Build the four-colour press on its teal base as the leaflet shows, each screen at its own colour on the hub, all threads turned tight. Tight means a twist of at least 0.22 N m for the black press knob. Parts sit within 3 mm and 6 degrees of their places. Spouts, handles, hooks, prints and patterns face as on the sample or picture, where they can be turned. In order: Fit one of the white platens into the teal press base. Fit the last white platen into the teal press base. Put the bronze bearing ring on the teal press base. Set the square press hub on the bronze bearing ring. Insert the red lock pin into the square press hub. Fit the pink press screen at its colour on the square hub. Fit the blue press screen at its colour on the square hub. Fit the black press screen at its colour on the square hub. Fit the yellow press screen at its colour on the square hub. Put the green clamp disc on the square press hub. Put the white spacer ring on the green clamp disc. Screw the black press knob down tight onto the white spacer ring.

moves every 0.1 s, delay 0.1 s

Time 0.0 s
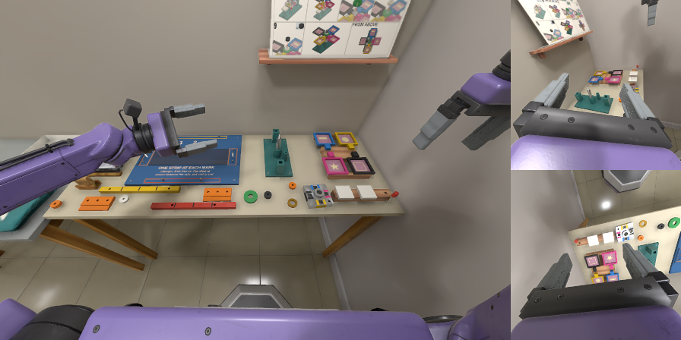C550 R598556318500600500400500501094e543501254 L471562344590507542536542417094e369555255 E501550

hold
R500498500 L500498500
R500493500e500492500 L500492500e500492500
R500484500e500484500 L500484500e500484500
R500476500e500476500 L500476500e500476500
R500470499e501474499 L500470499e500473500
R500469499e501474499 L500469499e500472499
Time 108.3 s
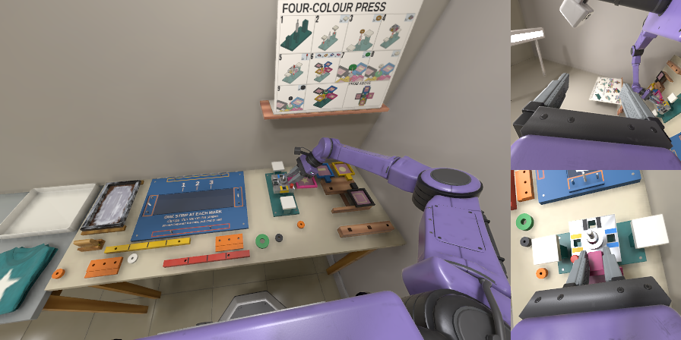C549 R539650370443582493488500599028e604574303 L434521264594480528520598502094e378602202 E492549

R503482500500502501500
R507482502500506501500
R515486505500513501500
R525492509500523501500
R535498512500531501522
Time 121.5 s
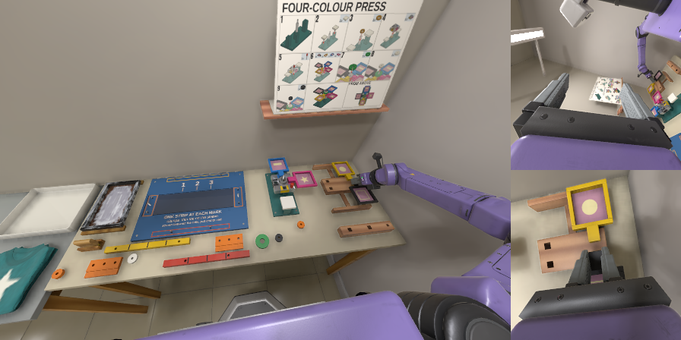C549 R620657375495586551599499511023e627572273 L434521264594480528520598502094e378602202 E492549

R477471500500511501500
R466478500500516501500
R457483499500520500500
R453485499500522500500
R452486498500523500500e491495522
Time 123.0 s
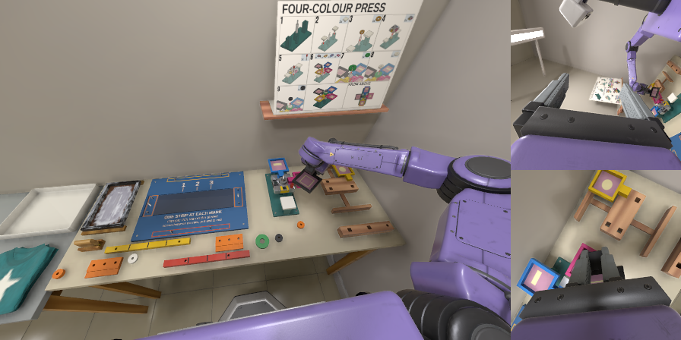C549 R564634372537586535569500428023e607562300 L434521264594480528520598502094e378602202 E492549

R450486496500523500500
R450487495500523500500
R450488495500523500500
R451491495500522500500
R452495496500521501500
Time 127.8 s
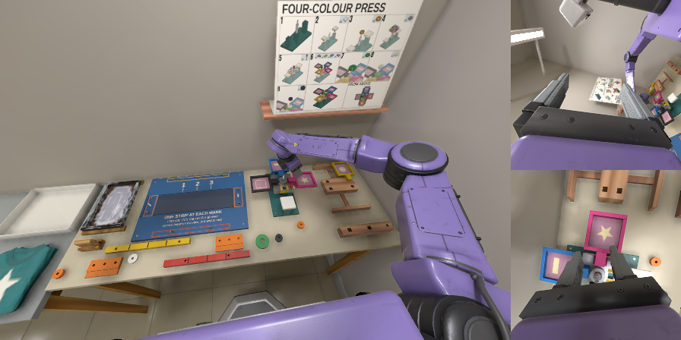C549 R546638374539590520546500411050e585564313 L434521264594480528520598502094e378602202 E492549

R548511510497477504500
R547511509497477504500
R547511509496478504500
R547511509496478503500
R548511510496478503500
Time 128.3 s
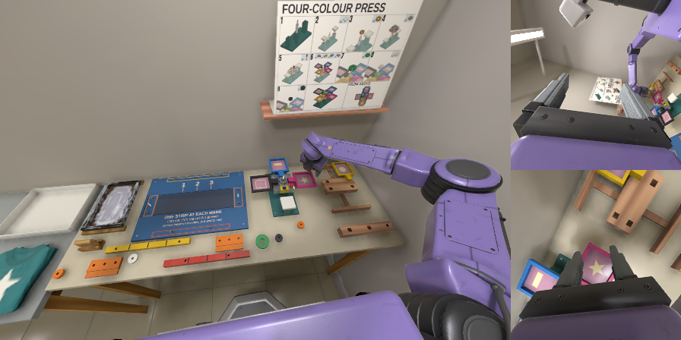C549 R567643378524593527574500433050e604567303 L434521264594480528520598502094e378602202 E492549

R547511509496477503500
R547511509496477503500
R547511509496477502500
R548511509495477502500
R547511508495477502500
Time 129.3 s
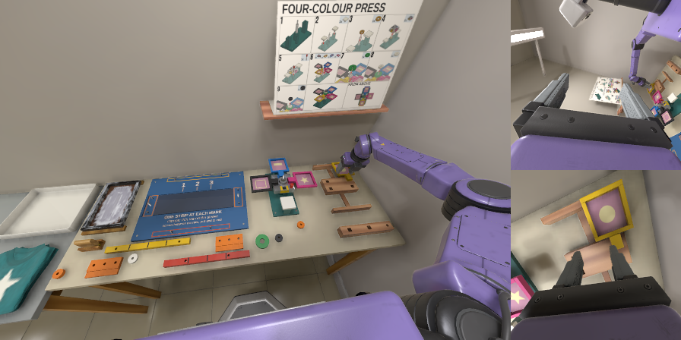C549 R609653386501598521600500496050e614573294 L434521264594480528520598502094e378602202 E492549

R527508504498486500500
R516504503499492499500
R508502501499496499500
hold
hold
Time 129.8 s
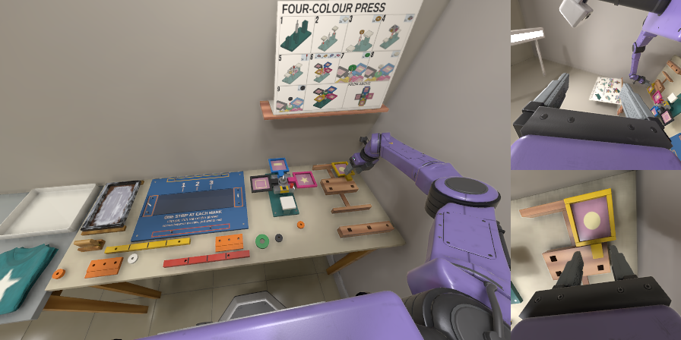C549 R619656387498598517599500512050e609576298 L434521264594480528520598502094e378602202 E492549

hold
hold
R500503500500500500487
R500507500
R500515500
R500521500
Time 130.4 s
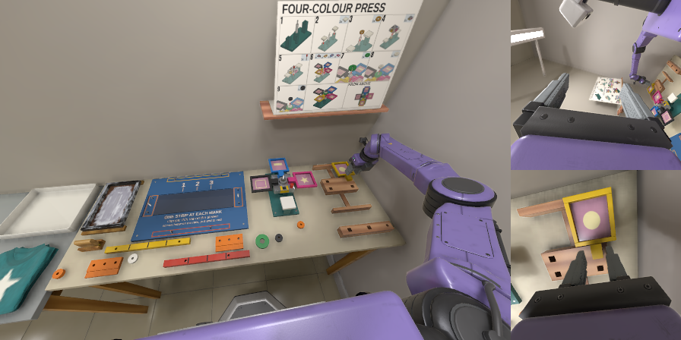C549 R619657387498598517599500512037e609577299 L434521264594480528520598502094e378602202 E492549

R500523500
R500521499
R500515500
R500509500
hold
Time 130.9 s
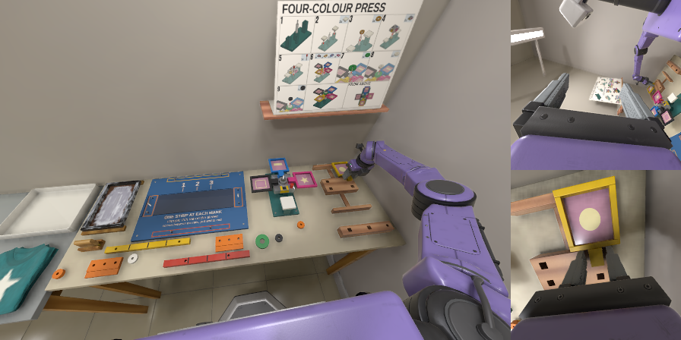C549 R619666387498598517599500512037e606581301 L434521264594480528520598502094e378602202 E492549

R500504499500500500463
hold
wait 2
R500503500
R500499500
R500492500
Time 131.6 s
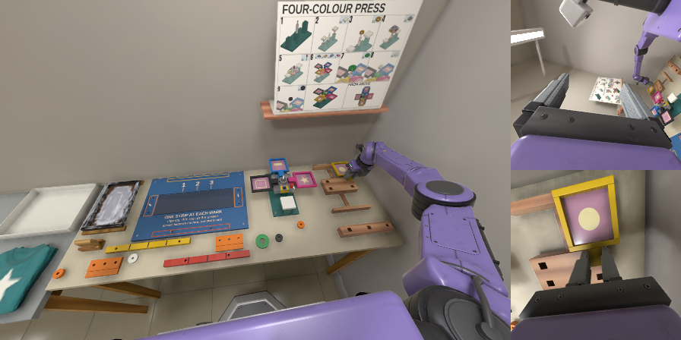C549 R619666388498598518599500512023e606582301 L434521264594480528520598502094e378602202 E492549

R500481500
R499469500
R495463499500497500500
R491464497500491500500
R482471494500482500500
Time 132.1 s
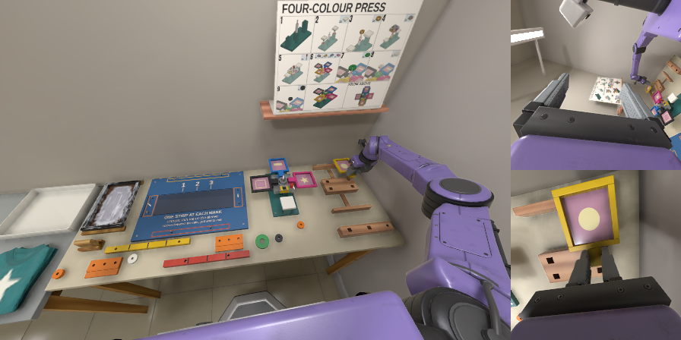C549 R618659387498598517599500512023e609576298 L434521264594480528520598502094e378602202 E492549

R474479492500473500500e512491488
R466485490500466500500
R461488489500462500500
R459490488500460500500
R459490487500460500500
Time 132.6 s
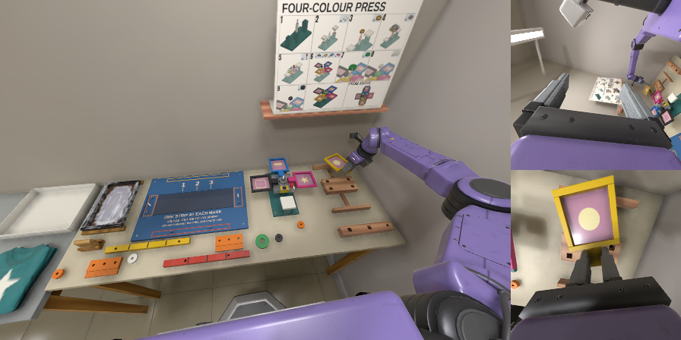C549 R607647384492598515586499551023e614571294 L434521264594480528520598502094e378602202 E492549

R460490487500460500500
R461490487500460501500
R461490487499460501500
R461490487499460500500
R461490487500460500500
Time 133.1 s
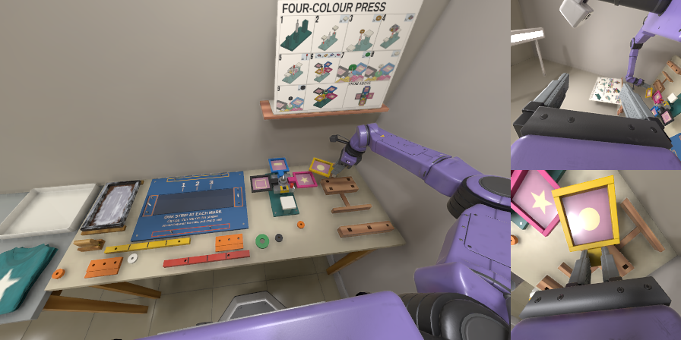C549 R589643378484598508540499592023e614569294 L434521264594480528520598502094e378602202 E492549

R461490487500460500500
R461490487500460500500
R462491487500460500500
R462493487501459500500
R462494487502459500500
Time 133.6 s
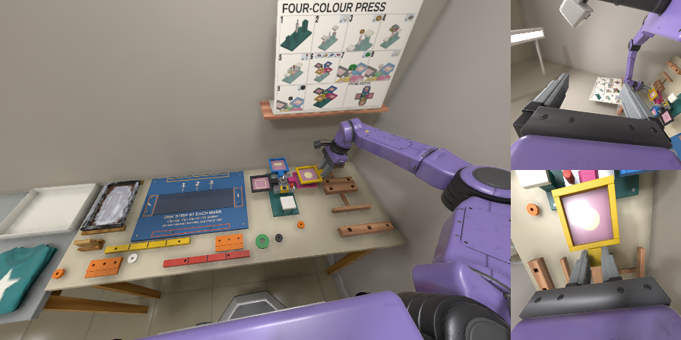C549 R572639372483599497479499598023e611566298 L434521264594480528520598502094e378602202 E492549

R462494488503460500500
R462494488502460499500
R463494488501460499500e484495512
R463495487500460499500e482495513
R463496488500460499500e480496514
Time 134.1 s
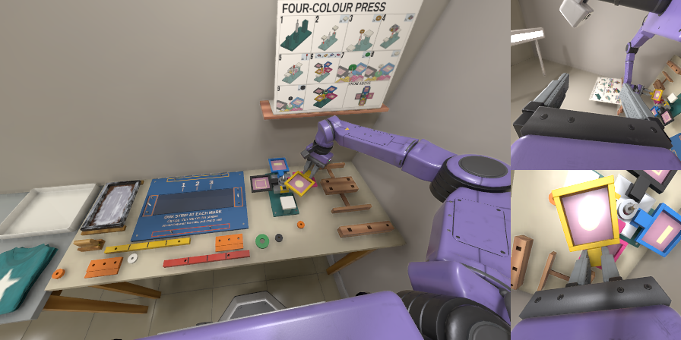C549 R555636367488599491426497567023e605563302 L434521264594480528520598502094e378602202 E492549

R463497488500460499500
R464499488499461499500
R465502488499462499500
R471509490498468499500
R478514492497475499500
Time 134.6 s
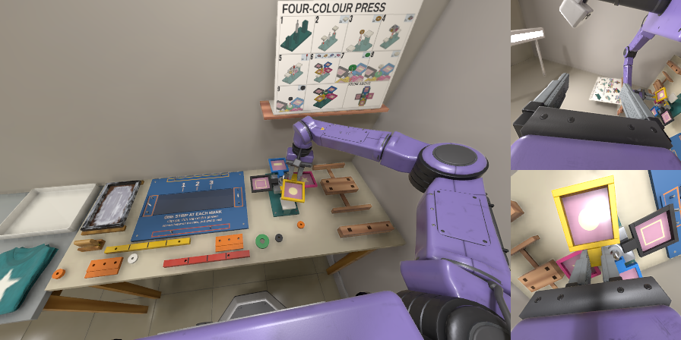C549 R539636361497599486401499512023e595561309 L434521264594480528520598502094e378602202 E492549

R487516495497486500500
R494514498499493500500
hold
R500503500
R500500500500500500500
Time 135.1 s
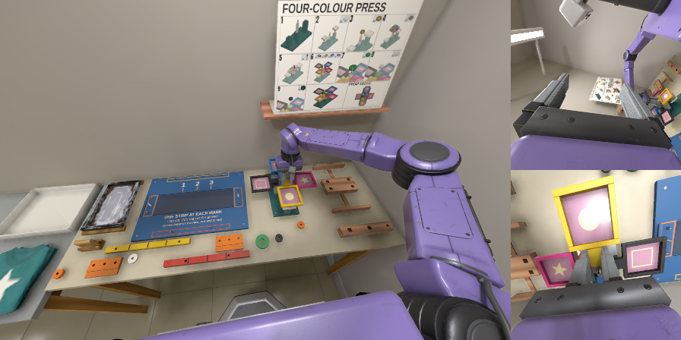C549 R533641359502599483401500488023e588562312 L434521264594480528520598502094e378602202 E492549

hold
R500500500
hold
R500502500
R501503500
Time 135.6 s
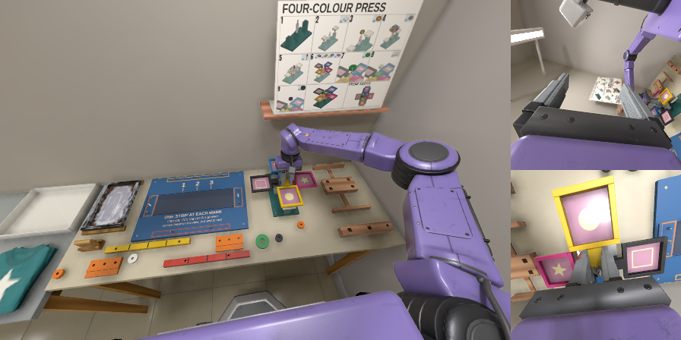C549 R532642359502599483401500488023e588562312 L434521264594480528520598502094e378602202 E492549

R500507500
R500509500
R500513500
R500516501
R500518500
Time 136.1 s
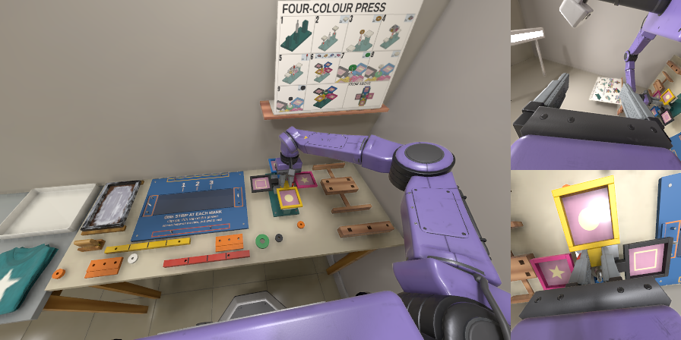C549 R533645359502599483401500488023e588564312 L434521264594480528520598502094e378602202 E492549

R500517500
R500512500
R500508500
hold
hold
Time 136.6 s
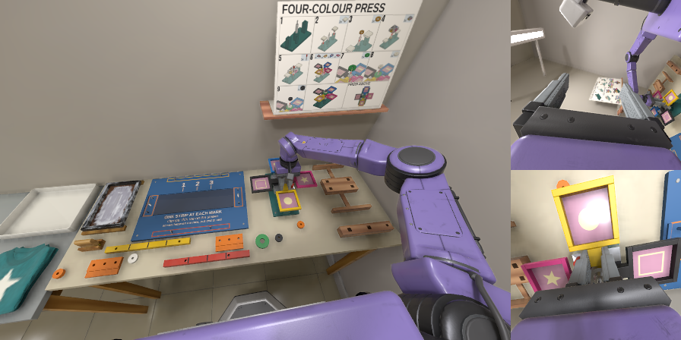C549 R532650360502599484401500489023e587567313 L434521264594480528520598503094e378602203 E492549

hold
R501505500499500500510
R501505500499500500505
hold
hold
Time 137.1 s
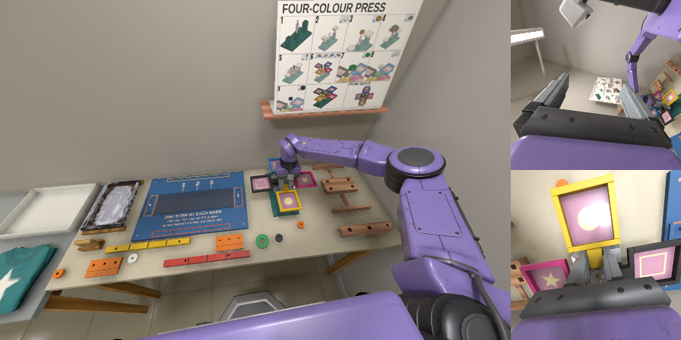C549 R533651359501599483401500489028e587567313 L434521264594480528520598502094e378602202 E492549

R500500500
R500498500
R500494500
R500488500
R500483499
R498481495499504500500
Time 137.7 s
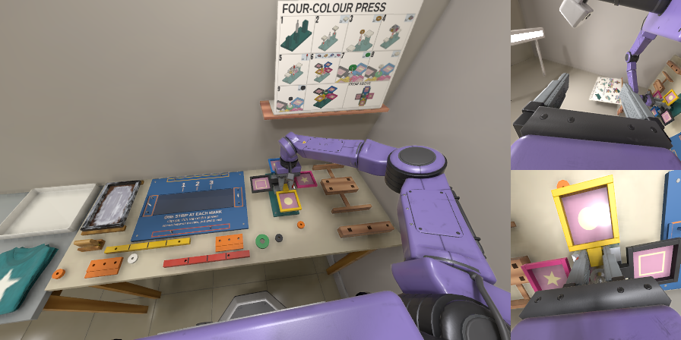C549 R533650359502599483401500489028e587567313 L434521264594480528520598502094e378602202 E492549

R495482490498510500500
R490489480495520500500
R486495471493528500540
R482501464491535501540
R480503461491538503540
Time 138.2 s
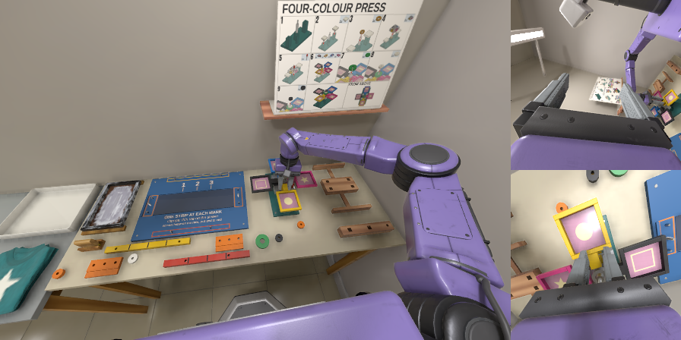C549 R530644354498598479400500509030e590564311 L434521264594480528520598502094e378602202 E492549

R479504460491540504521
R478504460491541505500
R478506460491541506500
R478510462492540507500e527522481
R478515463494540508500
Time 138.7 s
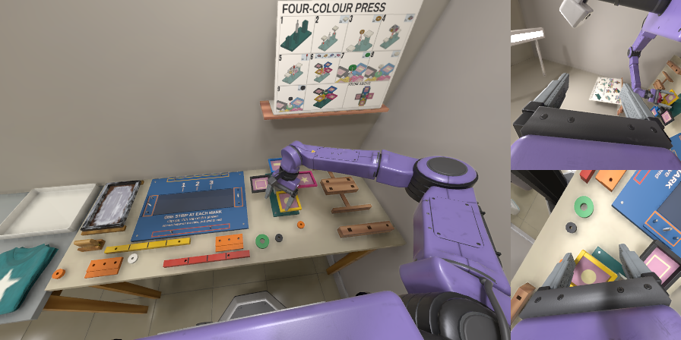C549 R520645336477594473423500564082e600570306 L434521264594480528520598502094e378602202 E492549

R478521464495540509500
R479525464496541509500
R479527465497541510500
R480526467498539510500
R482524470499535510500
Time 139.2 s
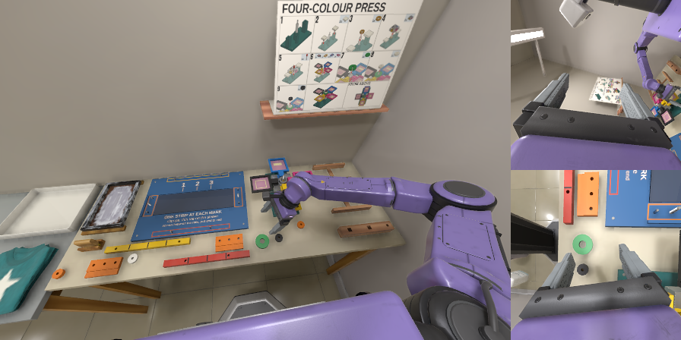C549 R511654320453588489475499597082e610579297 L434521264594480528520598502094e378602202 E492549

R486518477499527508500
R490512484499518505500
R495506492500510503500
hold
hold
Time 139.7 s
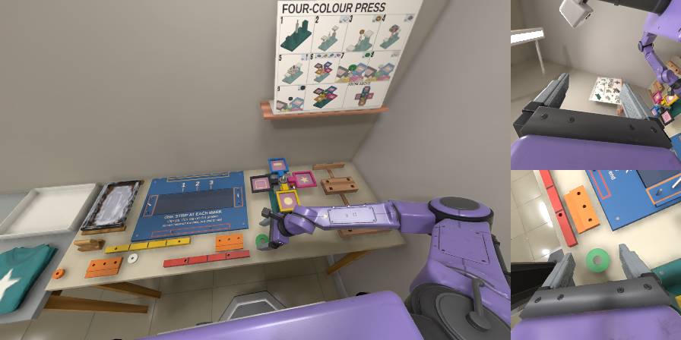C549 R505662311443582508513500599082e613587292 L434521264594480528520598502094e378602202 E492549

hold
R500504500500500500487
R500508500499500499500
R500516500
R500521500e495512501
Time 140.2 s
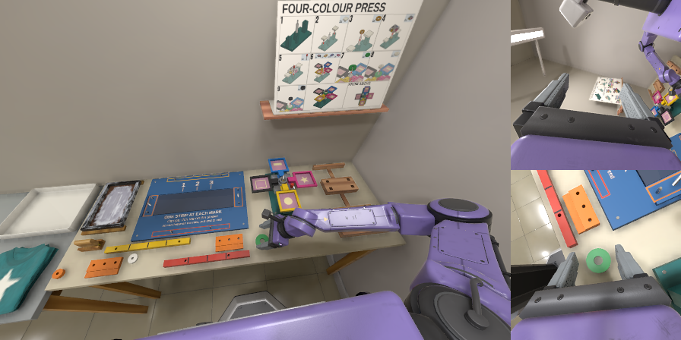C549 R505663310443582508514500599069e613587292 L434521264594480528520598502094e378602202 E492549

R500524500
R500521500
R500514500
R500509500
hold
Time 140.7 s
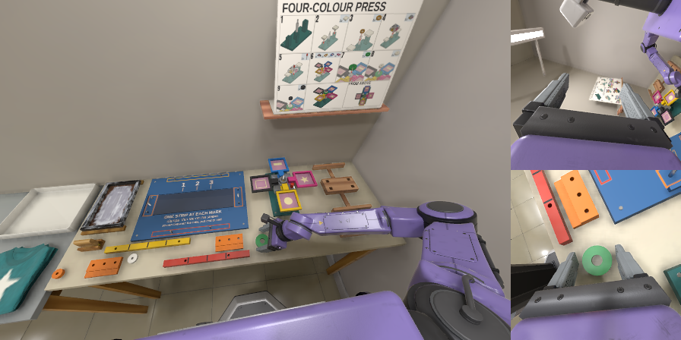C549 R505672310444582508514500599069e611592293 L434521264594480528520598502094e378602202 E492549

hold
hold
R500500500500500500460
R500500500500500500460
R500500500500500500460
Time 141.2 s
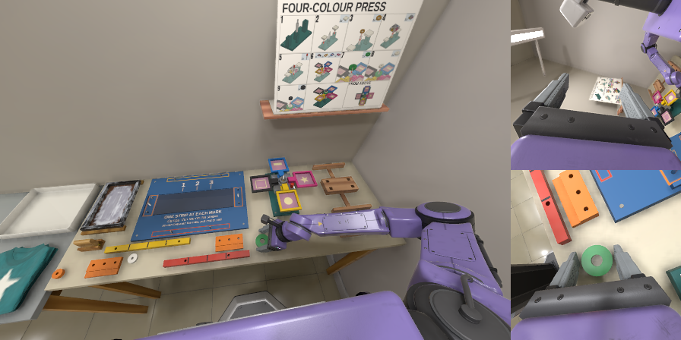C549 R505673310444582508514500599054e611592293 L434521264594480528520598502094e378602202 E492549

R500500500500500500490
R501497501500500500490
R501492502500500500490
R503481507500502500500
R505469514500504500500
R509459523500506500500
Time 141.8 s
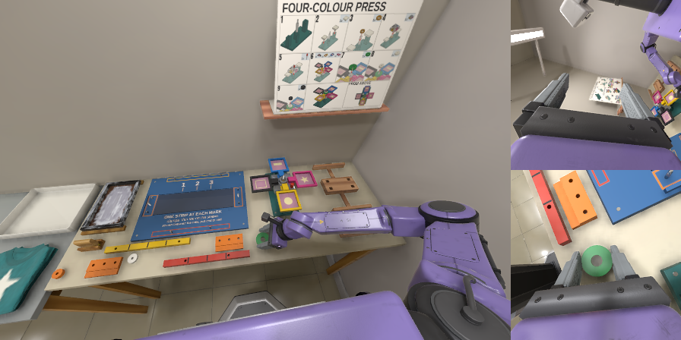C549 R505669312444582509515500599052e611591293 L434521264594480528520598502094e378602202 E492549

R513455532501508500490
R516454539501509500490
R517455542500510500490
R518459546500511500500
R520465549500512500500
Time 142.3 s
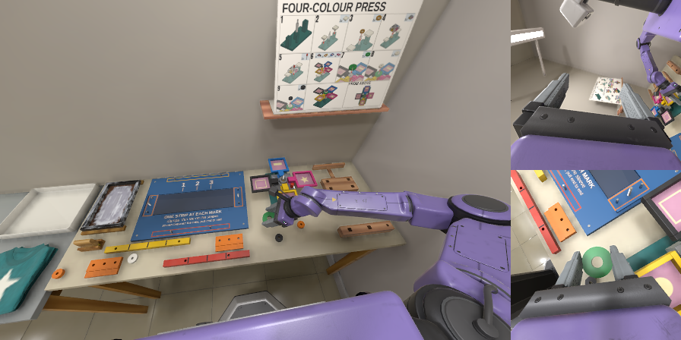C549 R511649327445582516528500596051e616581290 L434521264594480528520598502094e378602202 E492549

R522471553500513500500e502493498
R523476556500514500500
R524480557500515500500
R524483558501515500500
R523486554501514500500
